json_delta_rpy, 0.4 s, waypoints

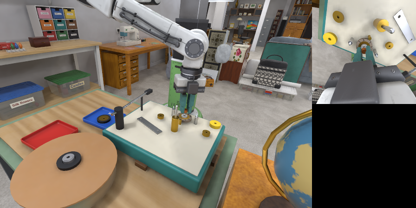R 519 370 917, 1 0 -100, 74 -68 0, 15. Base. Camera 981 618 1208, -67 -57 -47, -66 75 4

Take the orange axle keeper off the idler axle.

{"arm": {"position": {"x": -2.7, "y": -25.8, "z": 20.9}, "rotation": {"roll": 0.0, "pitch": 0.1, "yaw": 1.0}, "grip": 0.00}, "base": {"forward": 0.3, "left": 0.1, "turn_left": 0.0}}
